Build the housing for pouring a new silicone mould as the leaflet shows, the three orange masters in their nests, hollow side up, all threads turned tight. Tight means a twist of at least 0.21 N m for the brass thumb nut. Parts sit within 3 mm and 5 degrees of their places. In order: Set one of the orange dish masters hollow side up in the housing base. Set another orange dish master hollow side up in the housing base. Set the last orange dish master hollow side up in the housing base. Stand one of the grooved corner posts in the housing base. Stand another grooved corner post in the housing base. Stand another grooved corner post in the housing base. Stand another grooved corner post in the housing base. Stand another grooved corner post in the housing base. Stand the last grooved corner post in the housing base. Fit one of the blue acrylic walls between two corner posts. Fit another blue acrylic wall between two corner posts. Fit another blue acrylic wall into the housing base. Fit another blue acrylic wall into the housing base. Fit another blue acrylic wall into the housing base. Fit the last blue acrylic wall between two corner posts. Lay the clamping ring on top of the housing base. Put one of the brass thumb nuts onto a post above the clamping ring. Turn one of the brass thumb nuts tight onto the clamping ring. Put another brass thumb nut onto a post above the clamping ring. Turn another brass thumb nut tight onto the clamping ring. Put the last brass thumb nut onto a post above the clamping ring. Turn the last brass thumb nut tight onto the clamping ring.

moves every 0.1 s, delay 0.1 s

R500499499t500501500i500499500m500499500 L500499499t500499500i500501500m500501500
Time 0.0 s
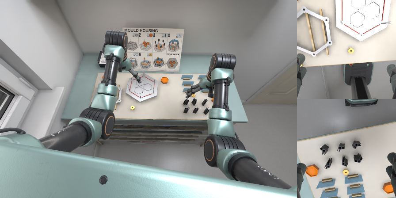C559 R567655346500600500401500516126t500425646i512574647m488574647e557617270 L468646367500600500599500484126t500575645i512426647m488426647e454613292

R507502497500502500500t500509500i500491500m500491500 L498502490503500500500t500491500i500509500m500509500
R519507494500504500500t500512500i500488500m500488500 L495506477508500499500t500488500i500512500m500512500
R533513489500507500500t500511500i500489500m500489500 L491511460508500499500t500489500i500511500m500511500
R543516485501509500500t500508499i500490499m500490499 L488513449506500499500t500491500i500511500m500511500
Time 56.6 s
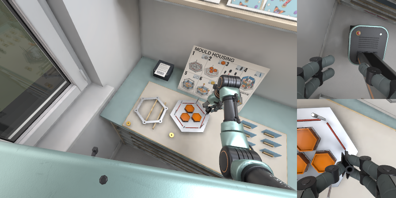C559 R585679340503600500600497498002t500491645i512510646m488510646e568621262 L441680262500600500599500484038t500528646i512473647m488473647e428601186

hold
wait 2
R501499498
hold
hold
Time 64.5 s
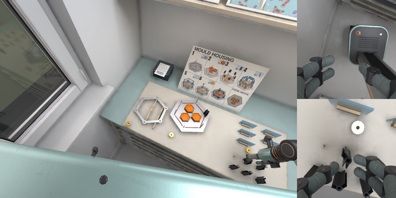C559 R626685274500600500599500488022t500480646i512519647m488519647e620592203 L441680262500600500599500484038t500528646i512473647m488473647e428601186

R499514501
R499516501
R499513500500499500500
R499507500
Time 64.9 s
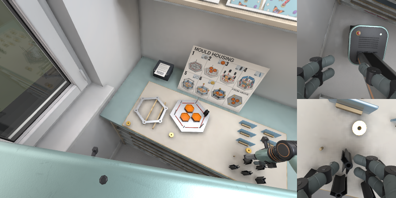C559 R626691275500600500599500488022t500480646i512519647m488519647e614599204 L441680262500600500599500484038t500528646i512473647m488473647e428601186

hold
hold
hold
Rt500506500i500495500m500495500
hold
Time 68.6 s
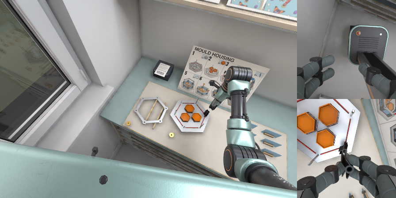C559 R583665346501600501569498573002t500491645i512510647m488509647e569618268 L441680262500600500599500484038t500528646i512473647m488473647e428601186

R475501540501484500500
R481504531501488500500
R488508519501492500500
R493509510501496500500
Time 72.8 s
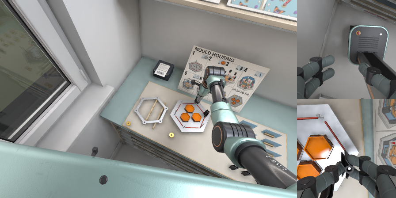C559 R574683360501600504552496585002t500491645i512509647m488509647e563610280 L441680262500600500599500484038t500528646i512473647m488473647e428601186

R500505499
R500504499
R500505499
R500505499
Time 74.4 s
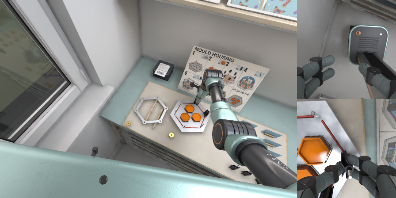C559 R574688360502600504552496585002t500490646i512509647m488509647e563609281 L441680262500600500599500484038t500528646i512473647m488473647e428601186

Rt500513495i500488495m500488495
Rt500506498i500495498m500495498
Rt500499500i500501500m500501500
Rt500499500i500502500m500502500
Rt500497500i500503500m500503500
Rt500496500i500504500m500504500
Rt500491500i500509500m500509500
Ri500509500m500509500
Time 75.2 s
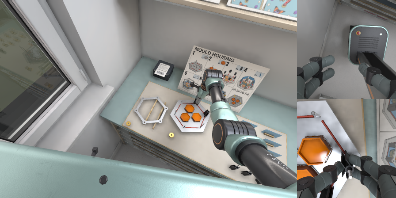C559 R574688360501600504552496585009t500486646i512513647m488513647e563609281 L441680262500600500599500484038t500528646i512473647m488473647e428601186

Ri500506500m500506500
Ri500502500m500502500
hold
Ri500499500m500499500
R499498498
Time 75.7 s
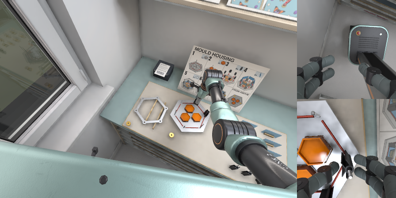C559 R574688360501600504552496585023t500480646i512520647m488520647e563609281 L441680262500600500599500484038t500528646i512473647m488473647e428601186

R499488498
R500474499
R501466497500497500500
R502466492500493500500
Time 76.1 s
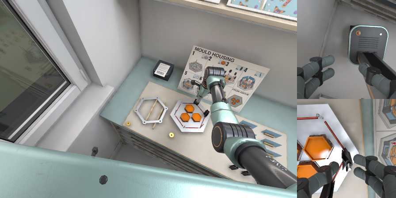C559 R574679359501600504551495586022t500480646i512519647m488519647e563611278 L441680262500600500599500484038t500528646i512473647m488473647e428601186

R506476482499484500500
R510486472499473500500
R513494464499464500500
R514498462500462500500
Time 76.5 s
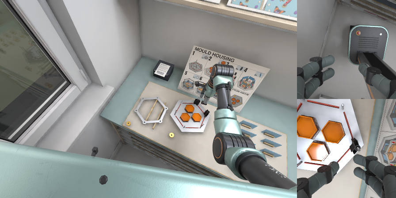C559 R578672349500600504517496598022t500480646i512519647m488519647e565618268 L441680262500600500599500484038t500528646i512473647m488473647e428601186

R514499462499461500500
R513500462499461500500
R513500462499461500500
R513500462499461499500
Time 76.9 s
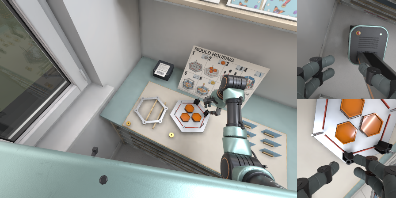C559 R583672333498600503462497592022t500480646i512519647m488519647e571624254 L441680262500600500599500484038t500528646i512473647m488473647e428601186

R514499461500460499500
R514499461500461500500
R514500461499460500500
R513500463499461499500
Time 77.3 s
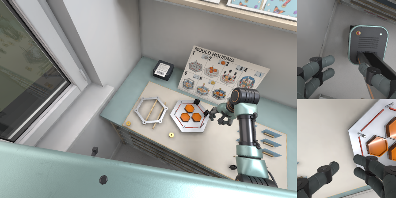C559 R589672317498600502417497556022t500480646i512519647m488519647e579626239 L441680262500600500599500484038t500528646i512473647m488473647e428601186

R512500463500461499500
R512499462500461500500
R513499461500461500500
R513500463500462500500
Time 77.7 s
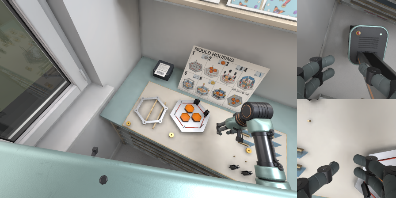C559 R594672301498600501400498503022t500480646i512519647m488519647e591622222 L441680262500600500599500484038t500528646i512473647m488473647e428601186

R513500462500461499500
R513500462500460499500
R513499463500461500500
R513499462500461500500
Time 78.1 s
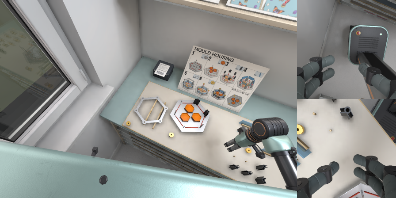C559 R600673286499600500414499448022t500480646i512519647m488519647e606609207 L441680262500600500599500484038t500528646i512473647m488473647e428601186

R513501462500461500500
R512503463500462500500
R510512470500469500500
R507524479500477500500
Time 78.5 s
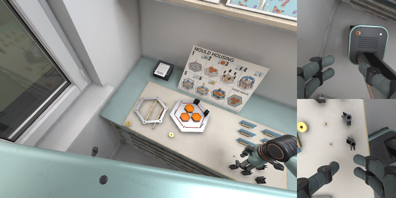C559 R605675270499600500453500412022t500480646i512519647m488519647e622586199 L441680262500600500599500484038t500528646i512473647m488473647e428601187

R504528488500486500500
R501524494
R499514498501499499500
R499505500
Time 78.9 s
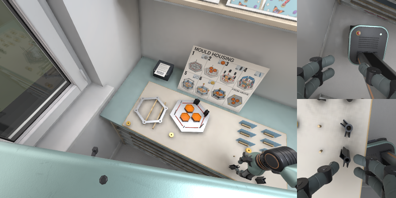C559 R606685267499600500465500406022t500479646i512519647m488519647e615594195 L441680262500600500599500484038t500528646i512473647m488473647e428601186

hold
hold
hold
hold
hold
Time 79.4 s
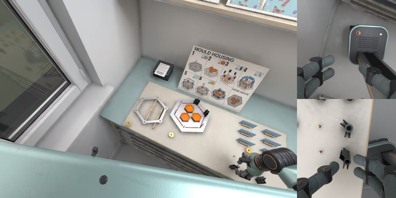C559 R606685267500600501465501406022t500480646i512519647m488519647e614594195 L441680262500600500599500484038t500528646i512473647m488473647e428601186

R498499501
hold
hold
R500508501499499500500i500501500m500501500
R501517502t500499500
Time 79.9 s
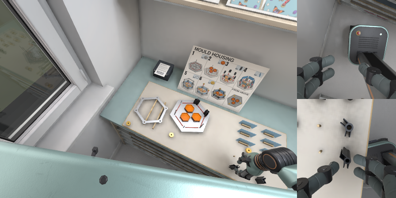C559 R606685267500600501465501406022t500480646i512519647m488519647e612596195 L441680262500600500599500484038t500528646i512473647m488473647e428601186

R500520501
R499516500i500501500
R499509500
hold
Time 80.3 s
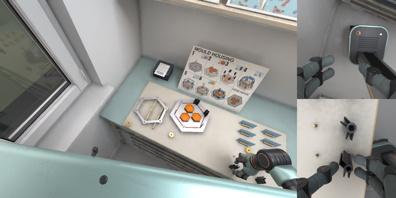C559 R606693268500600500465500406024t500479646i512520647m488520647e606604195 L441680262500600500599500484038t500528646i512473647m488473647e428601186

hold
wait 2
Rt500506500i500495500m500495500
Ri500494500m500494500
Rt500506500
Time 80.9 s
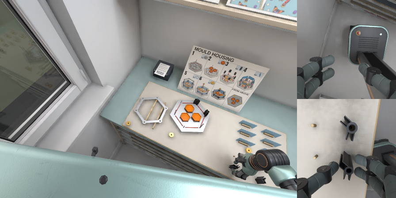C559 R606693268500600500465500406020t500481646i512519647m488518647e606604195 L441680262500600500599500484038t500528646i512473647m488473647e428601186

Rt500506500i500494500m500494500
Rt500506500i500494500m500494500
Rt500506500i500494500m500494500
Ri500494499m500494499
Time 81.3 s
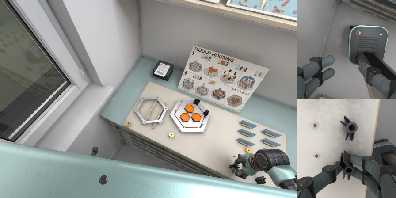C559 R606693268500600500465500406007t500488646i512513647m488512647e606604195 L441680262500600500599500484038t500528646i512473647m488473647e428601186

Rt500502499i500498499m500498499
Rt500508496i500495497m500495497
Rt500513493i500491496m500491496
R499497500t500517492i500488495m500488495
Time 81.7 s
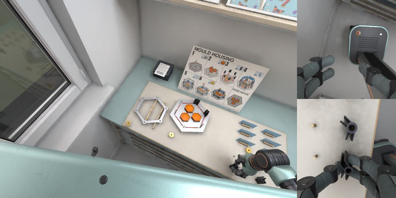C559 R606693268500600500465500406004t500489646i512510647m488510647e606604195 L441680262500600500599500484038t500528646i512473647m488473647e428601186

R500484500m500488495
R500470501t500515493
R498459504500502500500t500514493
R496455506499504501500
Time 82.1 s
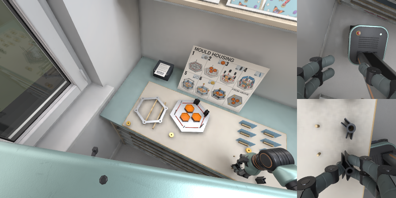C559 R606685268500600500465500406002t500491645i512510646m488510647e616593196 L441680262500600500599500484038t500528646i512473647m488473647e428601186

R492456512499508501500
R486461522499515501500
R483471528500520500500
R482486529500520500500
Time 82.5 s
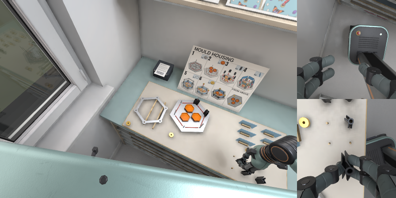C559 R603670273499600499454499411002t500491645i512510646m488510647e624583202 L441680262500600500599500484038t500528646i512473647m488473647e428601186

R482496528500520500500
R480499531500522500500
R477499537500526500500
R474500542499529500500
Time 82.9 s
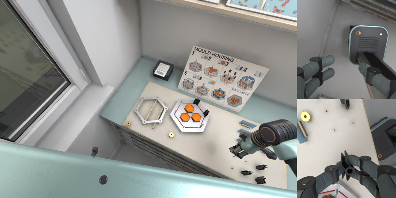C559 R595666287499600500426499433002t500491645i512510646m488510647e601614212 L441680262500600500599500484038t500528646i512473647m488473647e428601187

R473500544499530500500
R473500544500530500500
R473499542500530499500
R474499541500530499500
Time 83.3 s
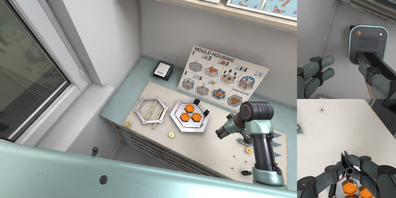C559 R584666306498600499404498472002t500491645i512510646m488510647e577627232 L441680262500600500599500484038t500528646i512473647m488473647e428601186

R474499541500530500500
R474499542501530500500
R475499543501530500500
R475500542500529500500
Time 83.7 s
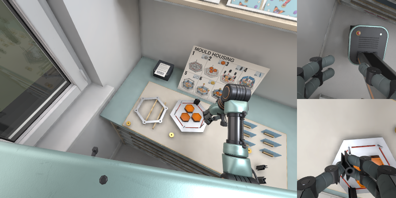C559 R573666324498600500401498516002t500491645i512510646m488510647e561626250 L441680262500600500599500484038t500528646i512473647m488473647e428601186

R475499542500530500500
R475499541501530500500m500487494
R474499542501531500500
R475500541501530500500
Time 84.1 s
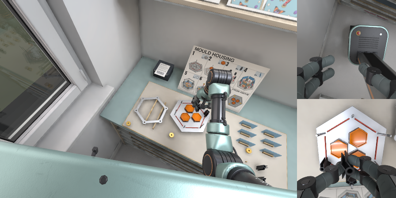C559 R564666340498600500414498552002t500491645i512510646m488510646e554622262 L441680262500600500599500484038t500528646i512473647m488473647e428601186

R476502540501529500500
R479511534501526500500
R484523525501519500500
R490529515501512501500
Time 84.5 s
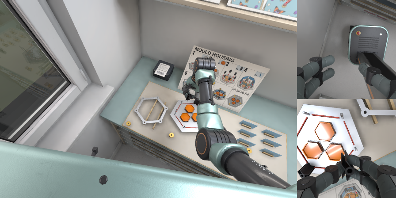C559 R553670358499600501446498584002t500491645i512510646m488510646e550611279 L441680262500600500599500484038t500528646i512473647m488473647e429601186

R496527506501506501500
R500518500
R501508498
R500501498501500500500
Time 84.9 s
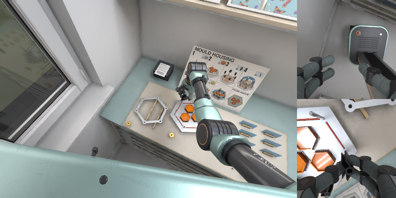C559 R551679361498600502452498588002t500491645i512510646m488510646e550609281 L441680262500600500599500484038t500528646i512473647m488473647e428601186

R500499499
hold
R500499499501500500500
R501499498502499501500
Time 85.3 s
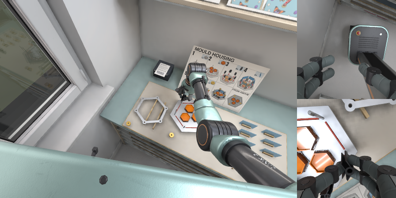C559 R551680361498600502453497588002t500491645i512510646m488510646e550609281 L441680262500600500599500484038t500528646i512473647m488473647e428601186

R501501497502499501500
R501502497
R500503498
R500504499
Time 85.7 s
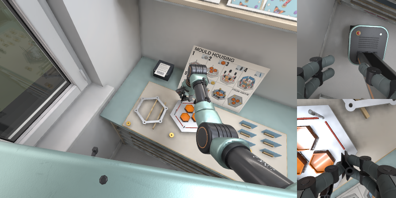C559 R551680361498600504452495587002t500491645i512510646m488510646e550611279 L441680262500600500599500484038t500528646i512473647m488473647e428601186

R500505499
R500504499
R500504499
R500504499
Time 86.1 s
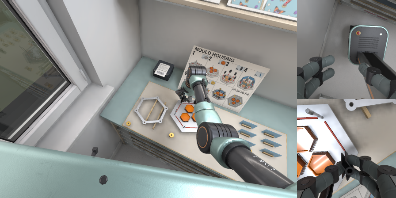C559 R551683360498600504452495587002t500491645i512510646m488510646e551610280 L441680262500600500599500484038t500528646i512473647m488473647e428601186

R500504499
R500504499
R501505499
R501505499
